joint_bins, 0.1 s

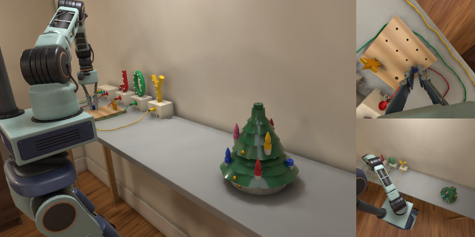R joints -52 60 15 65 -15 56 7, 351 546 40, 0 0 -100, -87 49 0, 12. Torso joints 381. Base. Camera -198 -901 438, 57 76 -32, 78 -62 -8

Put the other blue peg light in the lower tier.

129 125 128 129 129 130 128 16 128 128 128 128
